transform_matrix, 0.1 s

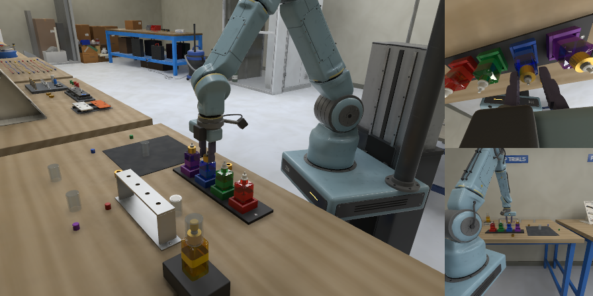R 478 71 93, 0 -1 -100, 38 -93 1, 31. Base. Camera 637 818 448, -23 -89 -40, -97 24 2
matrix: 0.927 0.376 0.000 0.478 0.376 -0.927 -0.007 0.071 -0.003 0.006 -1.000 0.093; gripper: 0.031
base: 0.000 0.000 0.000

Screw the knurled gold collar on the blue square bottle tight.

matrix: 0.628 0.778 -0.005 0.473 0.778 -0.628 -0.009 0.067 -0.010 0.002 -1.000 0.093
